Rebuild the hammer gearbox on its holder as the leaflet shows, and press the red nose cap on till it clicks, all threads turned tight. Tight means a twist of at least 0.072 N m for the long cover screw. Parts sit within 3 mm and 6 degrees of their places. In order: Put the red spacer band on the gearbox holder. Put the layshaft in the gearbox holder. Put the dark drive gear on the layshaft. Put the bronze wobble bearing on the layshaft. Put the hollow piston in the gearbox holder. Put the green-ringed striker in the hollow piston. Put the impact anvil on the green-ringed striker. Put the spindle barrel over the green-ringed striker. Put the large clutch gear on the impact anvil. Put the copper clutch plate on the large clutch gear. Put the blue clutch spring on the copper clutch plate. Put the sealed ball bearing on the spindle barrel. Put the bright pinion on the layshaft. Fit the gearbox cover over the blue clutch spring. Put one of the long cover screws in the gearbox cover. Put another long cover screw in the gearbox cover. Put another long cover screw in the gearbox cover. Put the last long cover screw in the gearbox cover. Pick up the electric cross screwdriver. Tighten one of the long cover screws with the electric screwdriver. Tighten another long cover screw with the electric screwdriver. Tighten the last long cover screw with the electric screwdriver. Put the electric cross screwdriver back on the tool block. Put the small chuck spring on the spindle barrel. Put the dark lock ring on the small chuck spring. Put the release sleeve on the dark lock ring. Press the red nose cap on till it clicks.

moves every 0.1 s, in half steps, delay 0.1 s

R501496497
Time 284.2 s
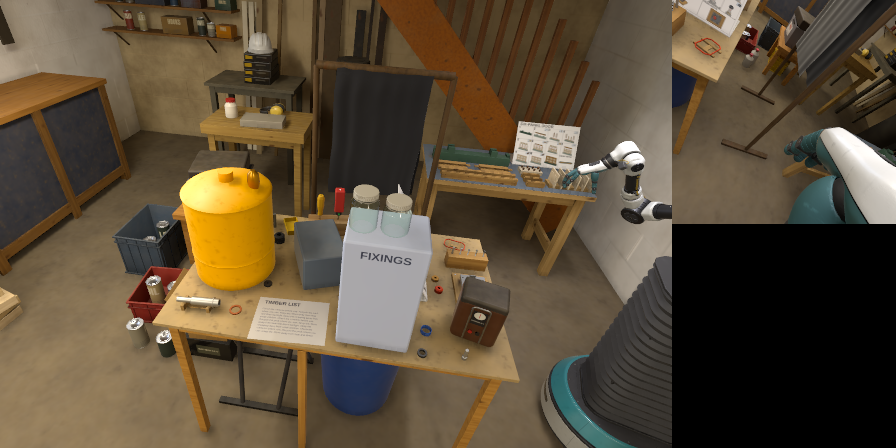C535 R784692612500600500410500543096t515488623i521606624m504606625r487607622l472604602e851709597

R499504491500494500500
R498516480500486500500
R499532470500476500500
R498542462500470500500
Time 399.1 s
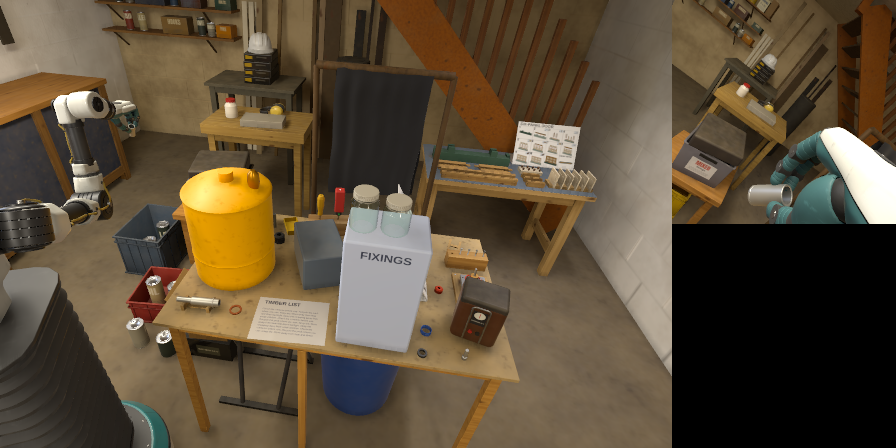C535 R323628570507591542514458589014t515532624i523561625m506562625r490543555l478542551e313667500

B500500509
B500500518
B500500528
B500500536
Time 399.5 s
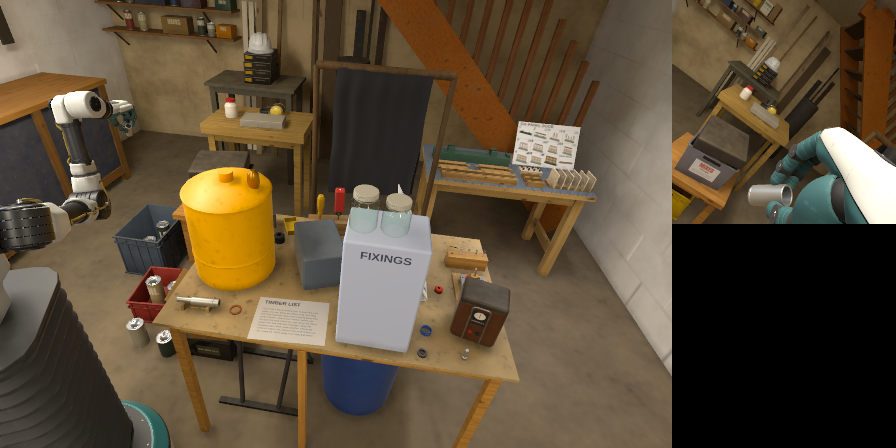C535 R319628571506591542512458590014t515532624i523561625m506562625r490543555l478542551e310667501

B500500545
B500500553
B500500560
B500500566
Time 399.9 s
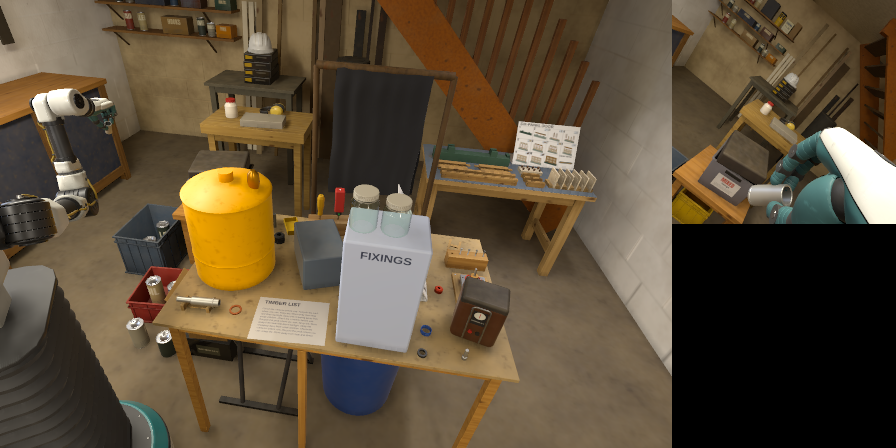C535 R297628575500591542500458591014t515532624i523561625m506562625r490543555l478542551e298667504

B500500571
B500500576
B500500580
B500500581
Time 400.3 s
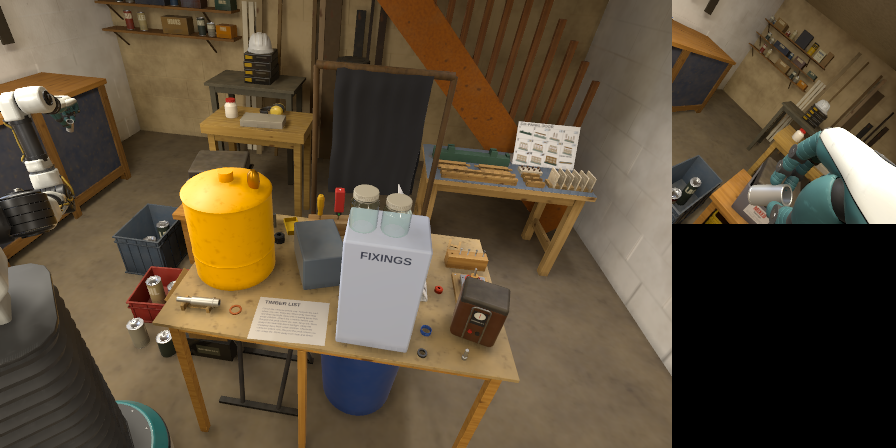C535 R262628574491591542481458589014t515532624i523561625m506562625r490543555l478542551e278667505

B500500583
B500500581
B500500582
B500500578
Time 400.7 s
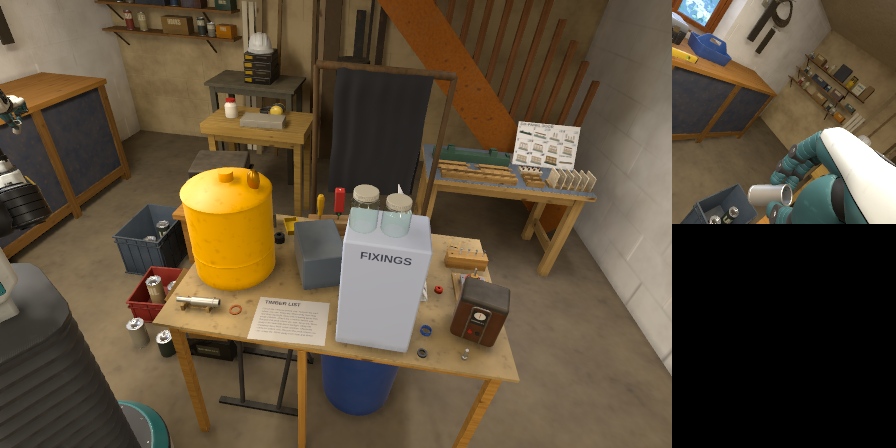C535 R223628565482591538460458581014t515532624i523561625m506562625r490543555l478542551e255667501

B500500575
B500500570
B500500564
B500500557
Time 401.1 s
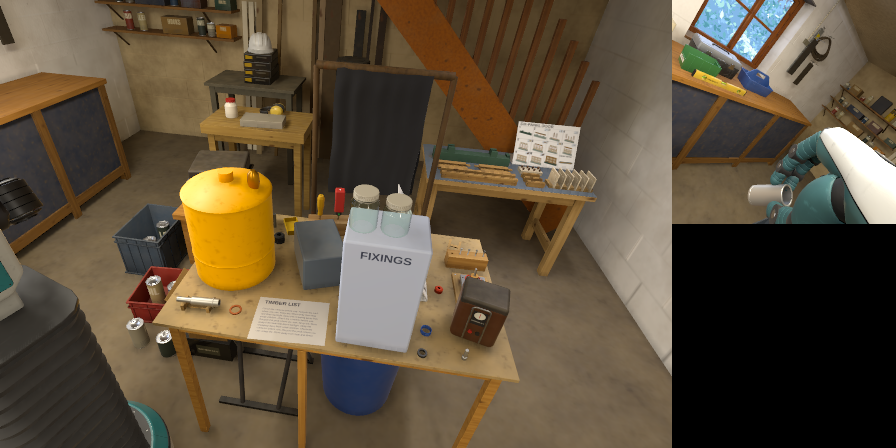C535 R189628547474591533443458570014t515532624i523561625m506562625r490543555l478542551e235667493

B500500551
B500500542
B500500534
B500500524
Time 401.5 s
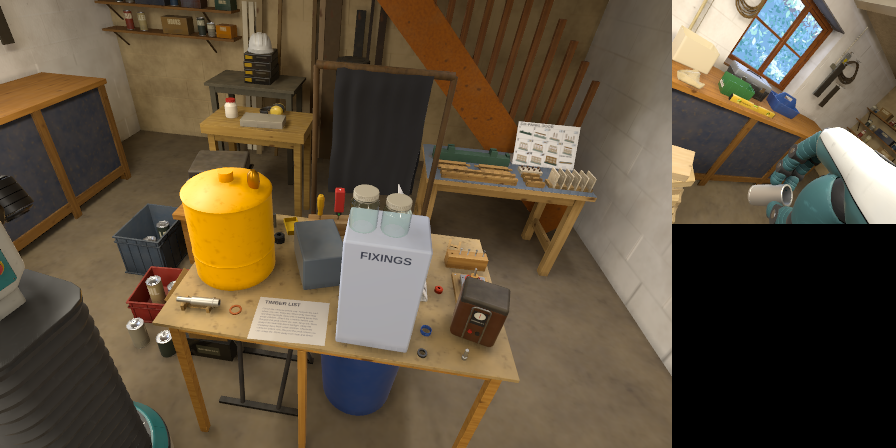C535 R169628531469591529433458560014t515532624i523561625m506562625r490543555l478542551e222667485

B500500515
B499500505
B492501501
B480503501
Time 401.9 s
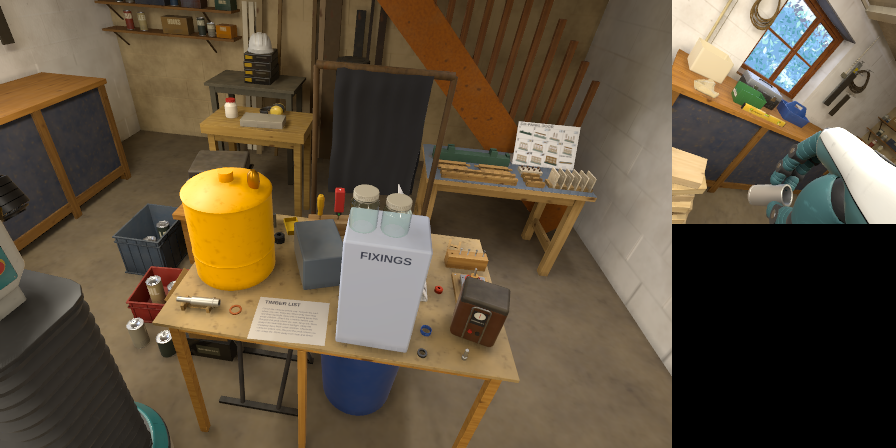C535 R163628526467591527430458557014t515532624i523561625m506562625r490543555l478542551e219667482

B467504503
B455505505
Rt500512497i499493498 B447506506
B440507506
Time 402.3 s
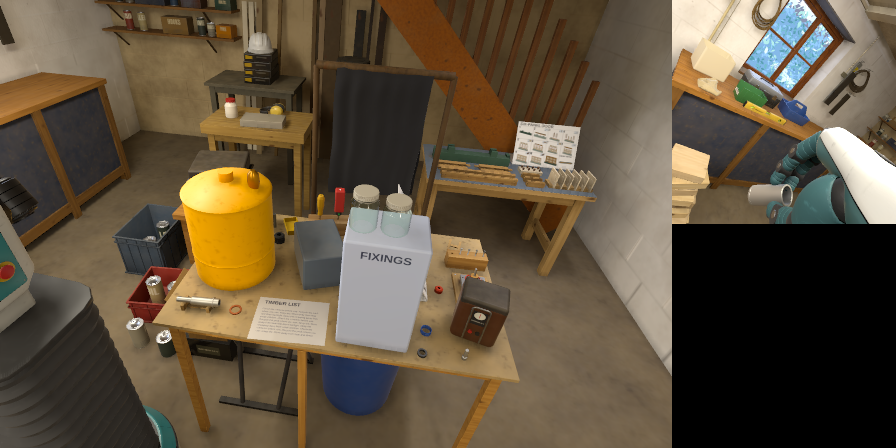C535 R174628520467591527429458557014t515532624i523561625m506562625r490543555l478542551e230667477

B437507506
B438507506
B441507506
B448506506
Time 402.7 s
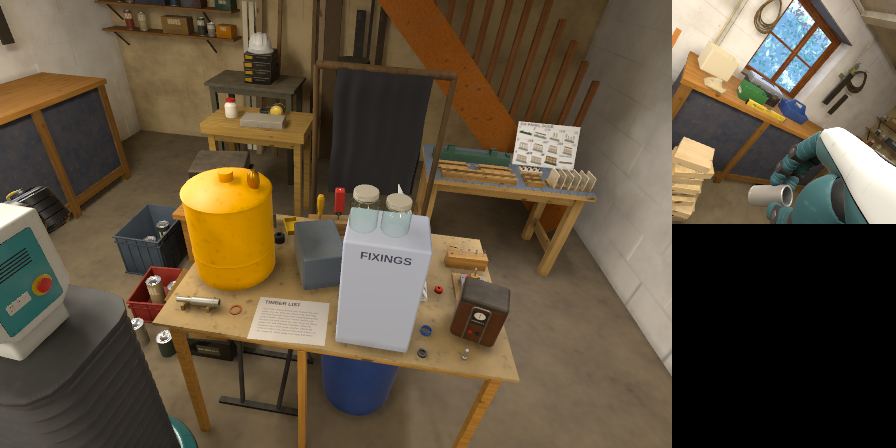C535 R198627509466590526428457555014t514531624i524560625m506562625r490543555l478542551e254667467

B457505505
B468504503
B482502502
B492500501
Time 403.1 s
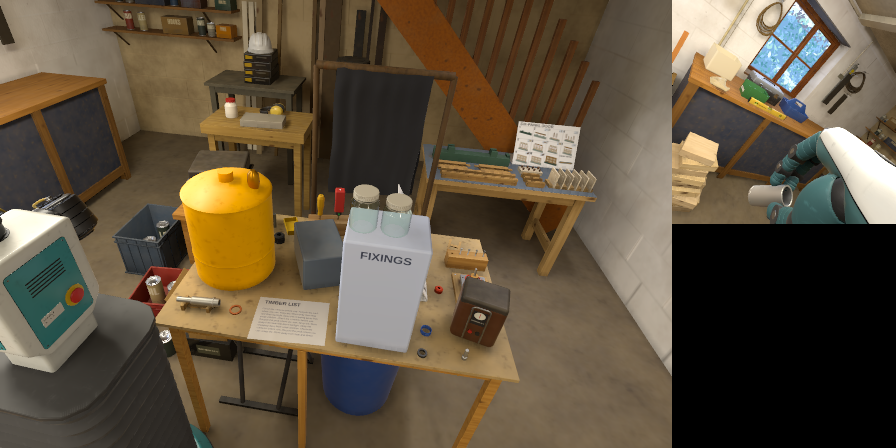C535 R216627501466590526428457554014t514531624i524560625m506562625r490543555l478542551e271667460

B491499501
Rt502513496 B480498502
B467497504
B455495505
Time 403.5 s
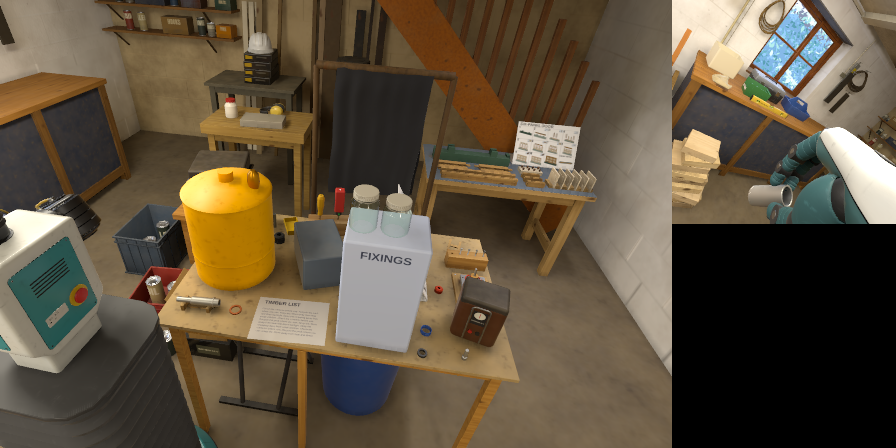C535 R216629500467591525427458554014t514531624i524560625m506562625r490543555l478542551e277667459

B446494506
B440494507
B437493507
B437493507
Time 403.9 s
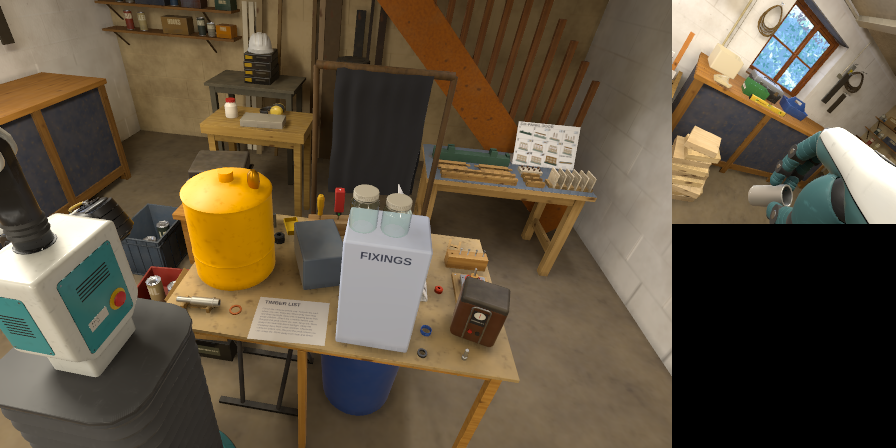C535 R241627495465590525426457552014t514532624i524560625m506562625r490543555l478542551e298667456

B439493507
B444494507
B449495506
B458496504
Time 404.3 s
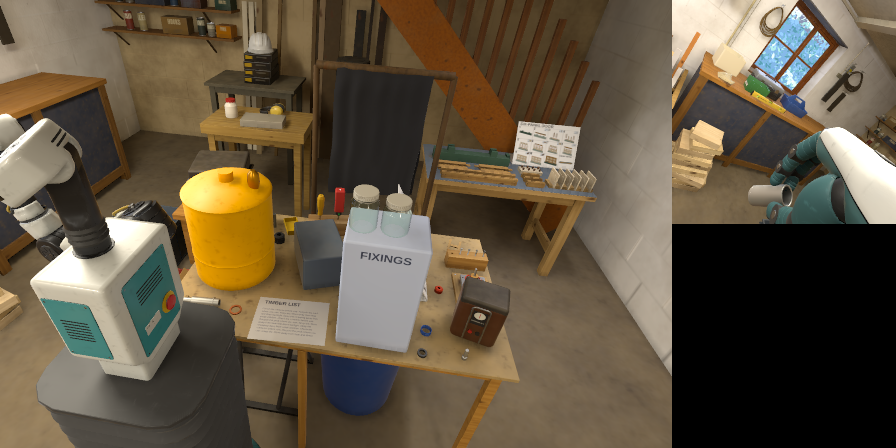C535 R264628491465591524425458551014t514532624i524560625m506562625r490543555l478542551e322667452

B470497503
B483498502
hold
hold
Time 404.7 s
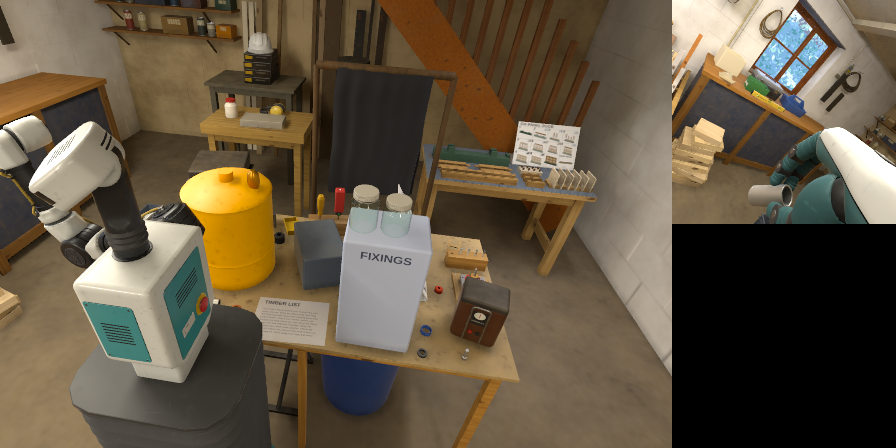C535 R278627489464590524425457550014t514532624i524560625m506562625r490543555l478542551e335667451

hold
hold
hold
hold
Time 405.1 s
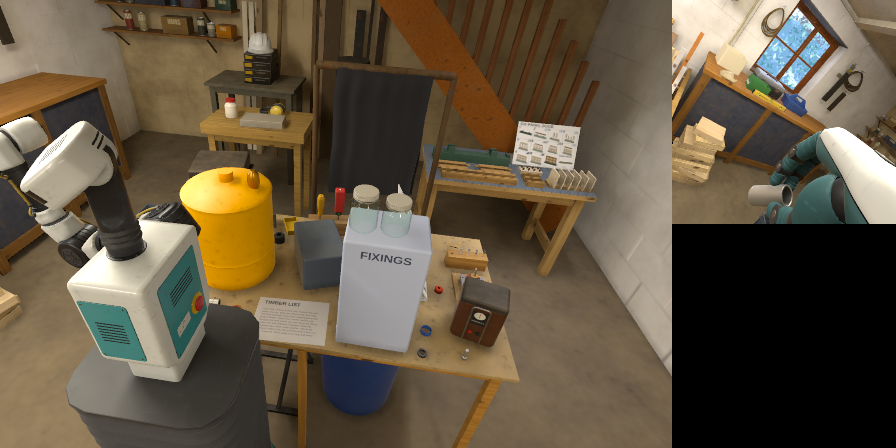C535 R275628489465591524424458550014t514532624i524560625m506562625r490543555l478542551e335667451

hold
hold
hold
hold
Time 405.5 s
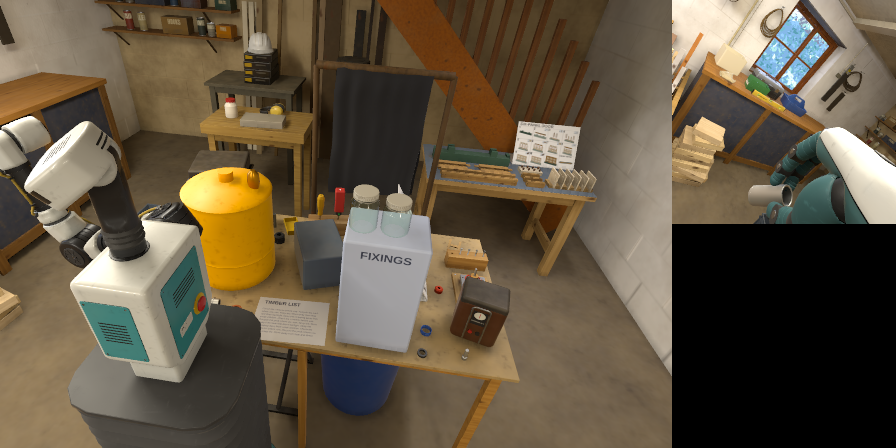C535 R276628489465591524425457550014t514532624i524560625m506562625r490543555l478542551e336667451

hold
B497501500
B490502501
B481503502
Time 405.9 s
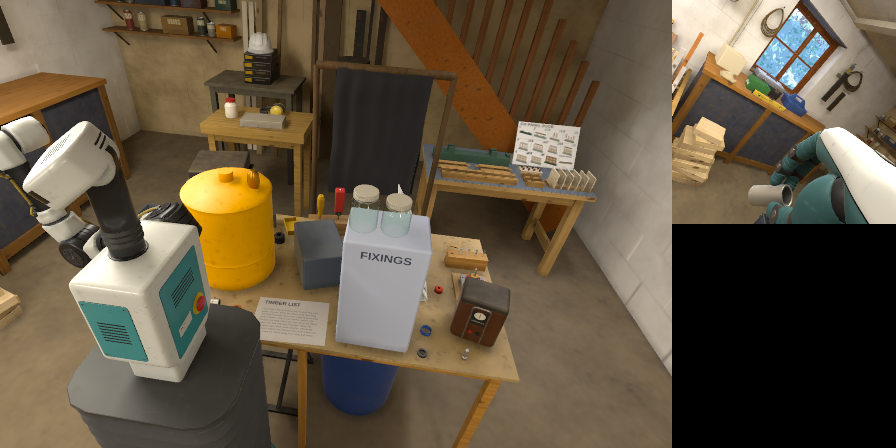C535 R276628489465591524425458550014t514532624i524560625m506562625r490543555l478542551e336667451

B472505503
B464507504
B457508505
B451508506
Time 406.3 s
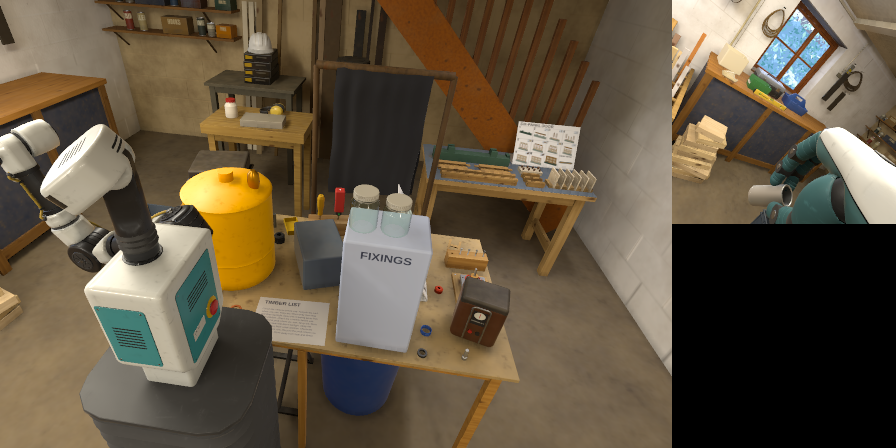C535 R286628485465591523424458550014t514532624i524560625m506562625r490543555l478542551e346667446

B445510507
Rt503513496 B441511507
B436511507
B432512507
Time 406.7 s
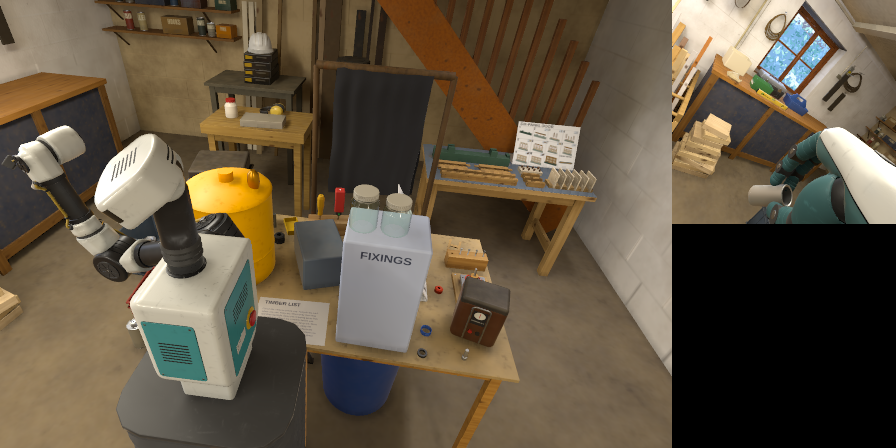C535 R306628475464591523423458548014t515532624i524560625m506562625r490543555l478542551e367667438

B430513508
B430513508
Rt501509498i499495498m500496499 B431512508
Rt500508498 B432512508
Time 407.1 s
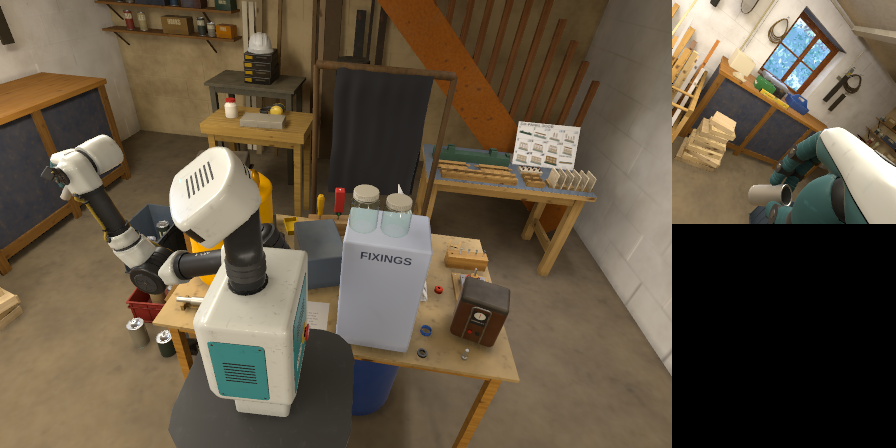C535 R334628463463590522422457546014t516532624i524560625m506562625r490543555l478542551e394667428

B434512508
B438511507
B442510506
B448509506
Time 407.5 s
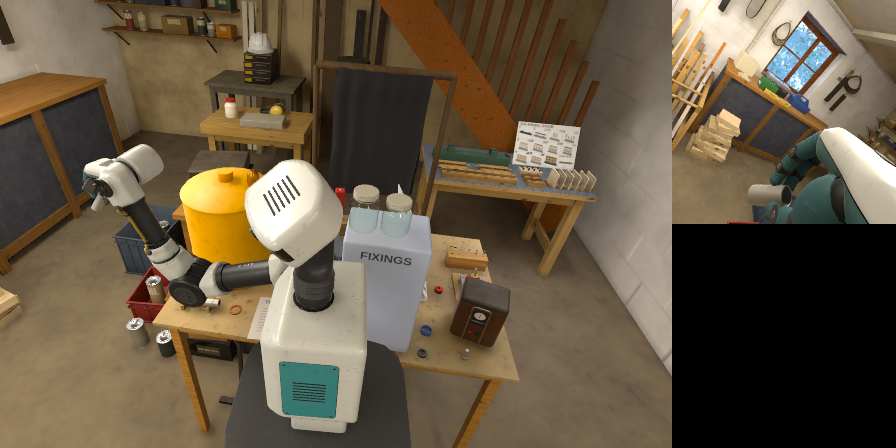C535 R359628452463591521421458544015t515531624i523560625m506562625r490543555l478542551e421667418

B454509505
B461507504
B468506504
B477504503
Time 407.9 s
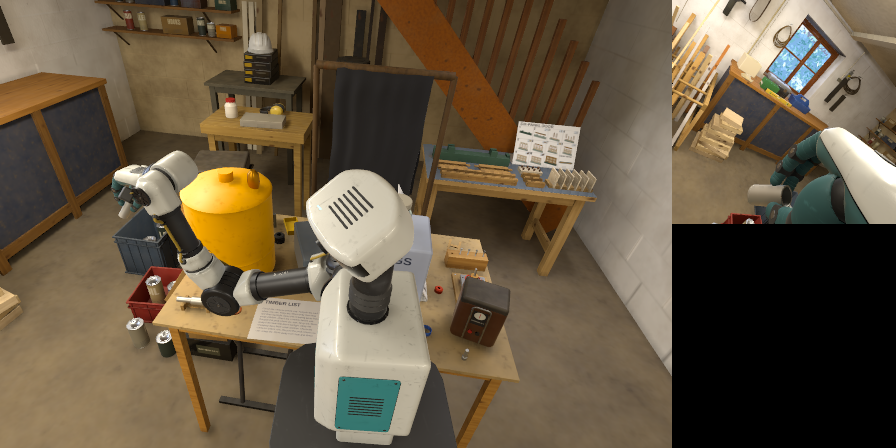C535 R378628445463590521421457543015t515531624i523560625m506562625r490543555l478542551e440667412

B485503502
B493501501
B496501500
B492501501
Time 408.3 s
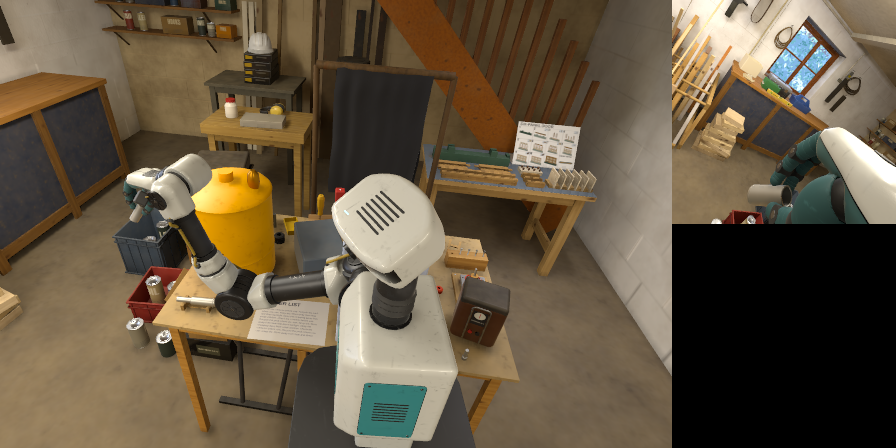C535 R385628442462590520420457543015t515531624i523560625m506562625r490543555l478542551e447667410

B484502502
B475503503
B468504503
B461504504
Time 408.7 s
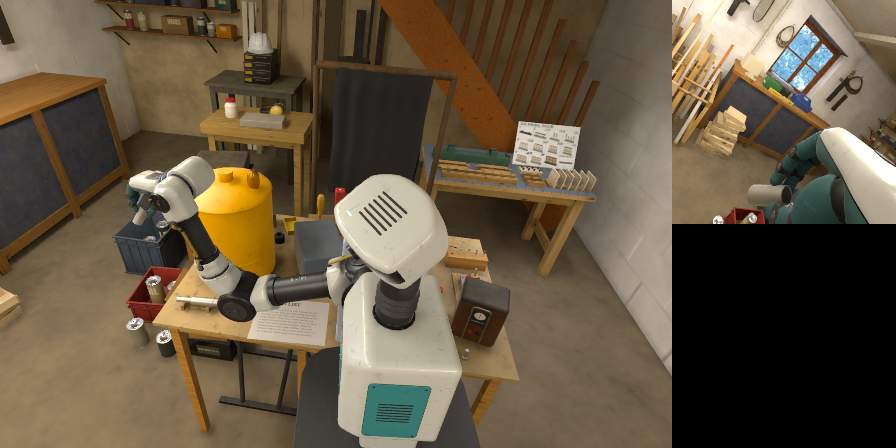C535 R389629441463591520420458542015t515531624i523560625m506562625r490543555l478542551e453667408

B456505505
B450505506
B445506507
B440507507
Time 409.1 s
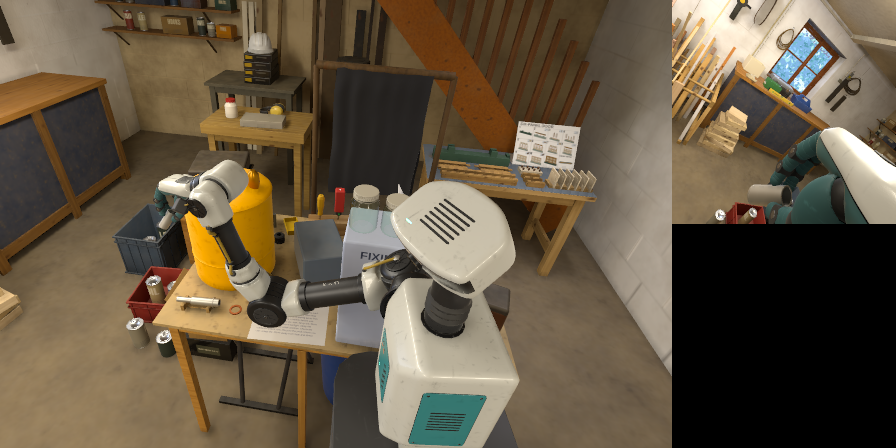C535 R407628436462591519419458541015t515531624i523560625m506562625r490543555l478542551e471667405

B437507507
B433507508
B431508508
B429508508
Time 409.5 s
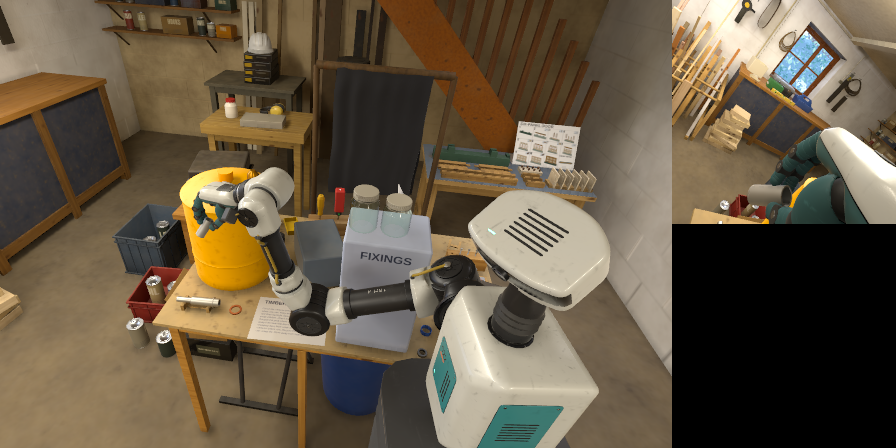C535 R432628429462591519418458539015t515531624i523560625m506562625r490543555l478542551e496667399

B428508509
B427508509
B429508508
B430507508
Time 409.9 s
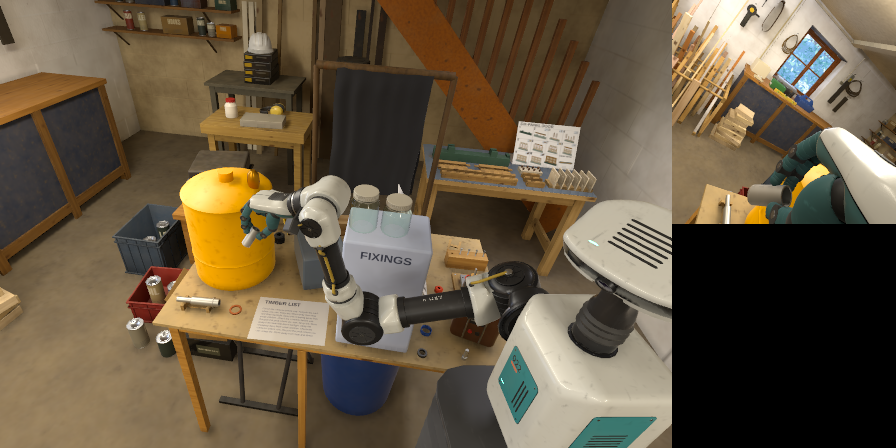C535 R461628422461591518417458537015t515531624i523560625m506562625r490543555l478542551e526667394

B432507508
B434507508
B439507507
B442506507
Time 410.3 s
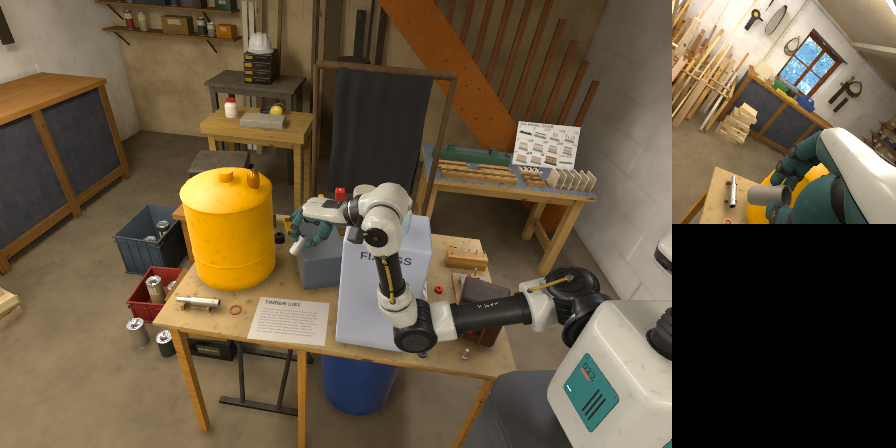C535 R489628416461591517417457535015t515531624i523560625m506562625r490543555l478542551e554667389

B448506506
B454505506
B459505505
B466504504
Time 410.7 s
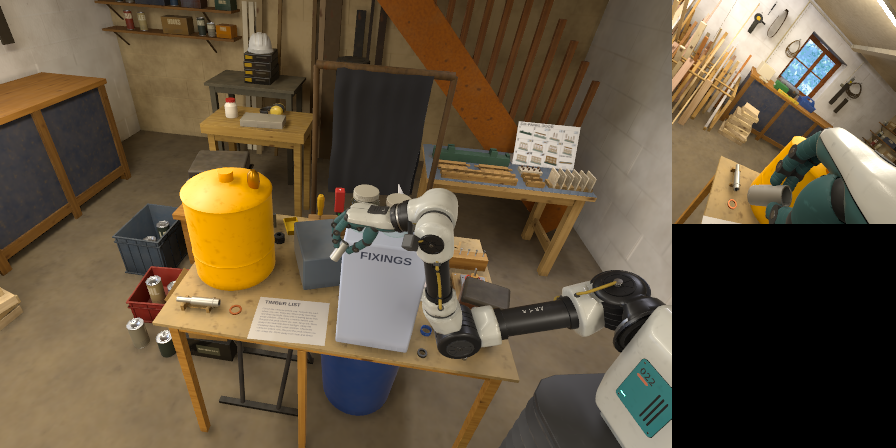C535 R511628412460590516416457534015t515531624i523560625m506562625r490543555l478542551e576667386

B473503503
B479502502
B487502501
B494501501
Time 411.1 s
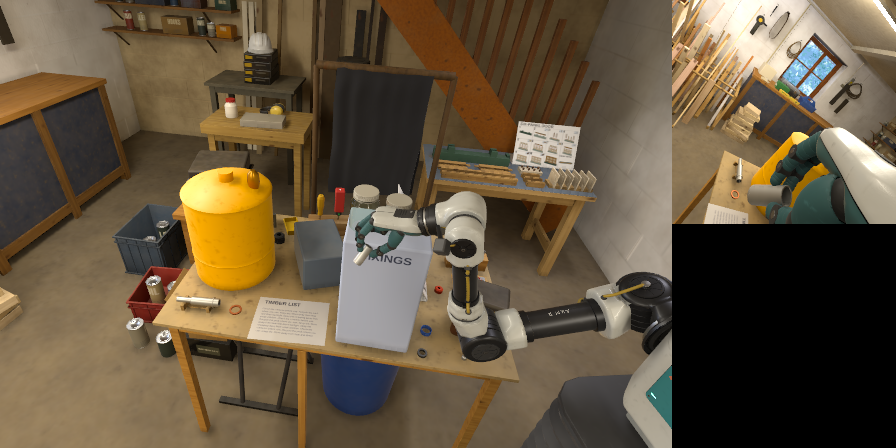C535 R523628410460590516416457533015t515531624i523560625m506562625r490543555l478542551e588667385

B496498501
B491494501
B483490502
B475486504
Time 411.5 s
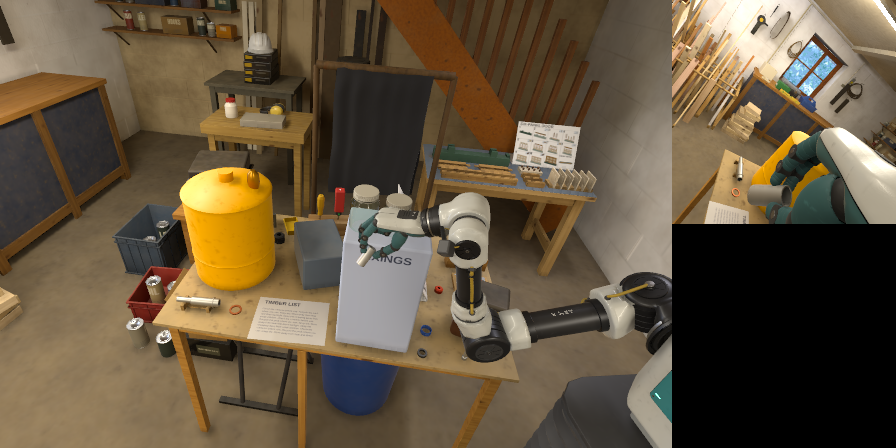C535 R523628410461591516415458532015t515531624i523560625m506562625r490543555l478542551e591667386

B469482505
B463479505
B459476505
B457475506
